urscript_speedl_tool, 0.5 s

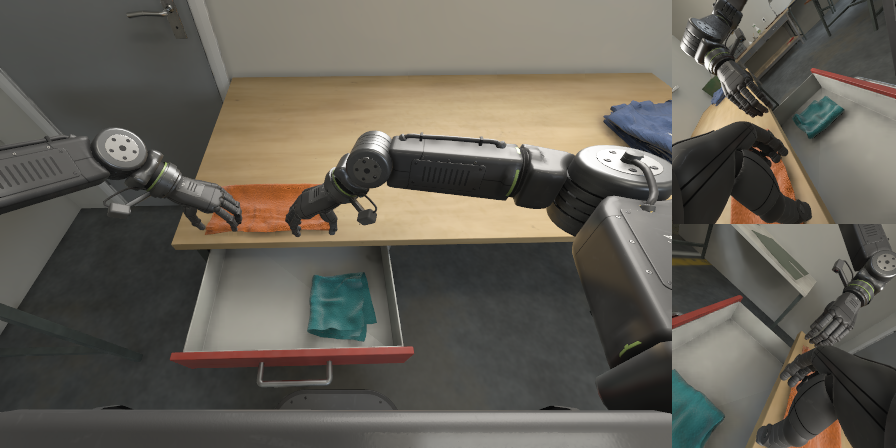R -42 468 316, 0 100 0, -100 0 0, 56, tips 13 5 105, 17 73 105, 3 73 105, -11 73 103, -23 76 92. L -241 469 330, 3 100 -1, -100 3 0, 55, tips 13 -5 105, 18 -73 106, 4 -73 105, -10 -74 102, -23 -73 92. Base. Head 0 54. Camera 1360, 0 81 58, 100 0 0

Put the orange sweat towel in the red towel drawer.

speedl(in_tool([-0.062, 0.039, 0.009, 0.00, 0.01, -0.03]), a=5) # right
rq_move(80) # right
set_thumb([0.000, 0.000, 0.000]) # right
set_index([0.000, 0.000, 0.000]) # right
set_middle([0.000, 0.000, 0.000]) # right
set_ring([0.000, 0.000, 0.000]) # right
set_little([0.000, 0.000, 0.000]) # right
speedl(in_tool([-0.165, -0.009, 0.007, -0.03, -0.01, -0.04]), a=5) # left
rq_move(80) # left
set_thumb([0.000, 0.000, 0.000]) # left
set_index([0.000, 0.000, 0.000]) # left
set_middle([0.000, 0.000, 0.000]) # left
set_ring([0.000, 0.000, 0.000]) # left
set_little([0.000, 0.000, 0.000]) # left
set_base([0.000, 0.000, 0.000])
set_head([0.00, 0.00])
